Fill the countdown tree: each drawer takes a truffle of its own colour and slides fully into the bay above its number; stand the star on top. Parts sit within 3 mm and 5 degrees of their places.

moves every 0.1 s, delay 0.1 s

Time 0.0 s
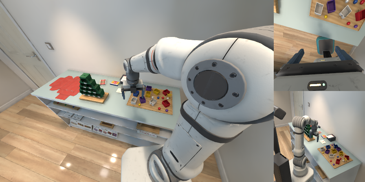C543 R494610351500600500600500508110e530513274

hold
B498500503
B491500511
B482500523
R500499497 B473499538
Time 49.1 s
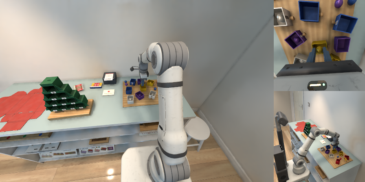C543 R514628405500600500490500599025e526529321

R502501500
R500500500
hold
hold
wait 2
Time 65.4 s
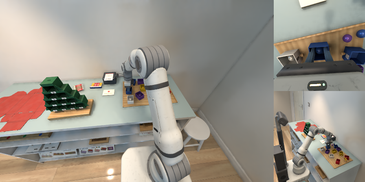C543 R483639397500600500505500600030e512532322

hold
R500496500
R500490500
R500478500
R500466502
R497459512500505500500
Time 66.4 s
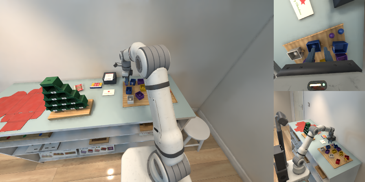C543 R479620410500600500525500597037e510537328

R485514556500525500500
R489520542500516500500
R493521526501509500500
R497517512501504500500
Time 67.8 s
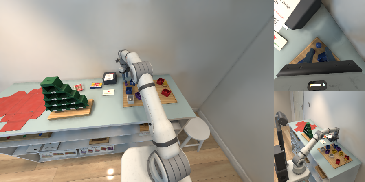C543 R474631431500600500555500584039e505557345

R498528499
R499524499
R499514500500500500483
hold
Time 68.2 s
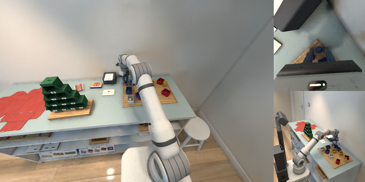C543 R473640431500600500555500584037e504559346

hold
hold
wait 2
R500499500500500500497
hold
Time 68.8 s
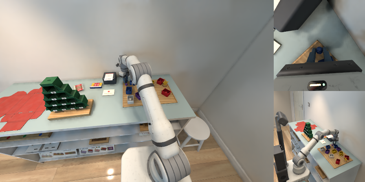C543 R473640431500600500555500584024e504559346

hold
R500500499
hold
hold
R500493500
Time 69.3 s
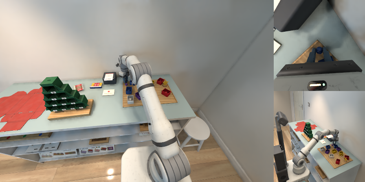C543 R473640431500600500555500584024e504559346

R501485500
R504471499500497500500
R509464498500492500500
R520469496500484500500
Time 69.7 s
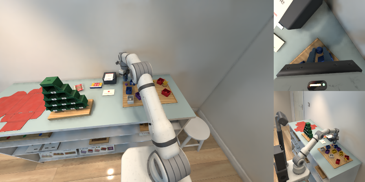C543 R475630431500600500551500586024e506556344

R530483493500477500500
R536498492500477500500
R534505493500482500500
R525506495500489500500
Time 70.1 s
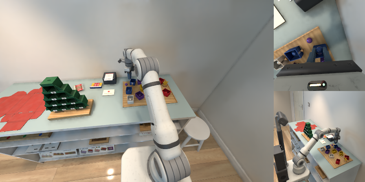C543 R487627428500600500524500597024e512548340

R514504497500494500500
R505502498
hold
hold
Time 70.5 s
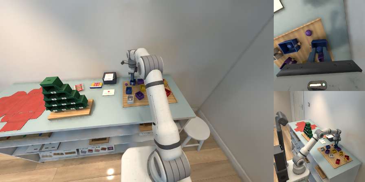C543 R491628427500600500519500598024e514547339

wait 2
R501505500
R501511501
R501521501
R500527500
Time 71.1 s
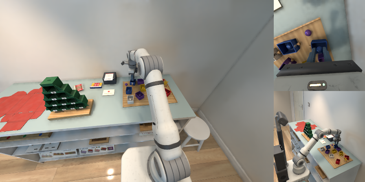C543 R491631428500600500519500598024e514548340

R500523500
R500512500
hold
hold
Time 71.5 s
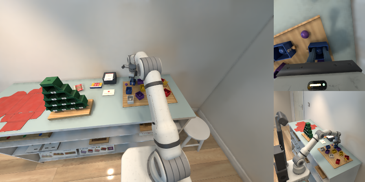C543 R491639428500600500519500598024e514550342

hold
R500500500500500500506
hold
hold
hold
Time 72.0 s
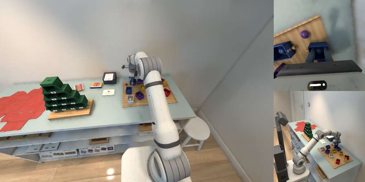C543 R491639428500600500519500598030e514550342

R500496499
R500490499
R498480500500502500500
R494469500500506500500
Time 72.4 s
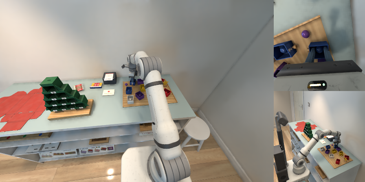C543 R491635427500600500520500598030e514549341

R485469499500513500500
R473478495500521500500
R467493490499524500509
R468502483499521500500
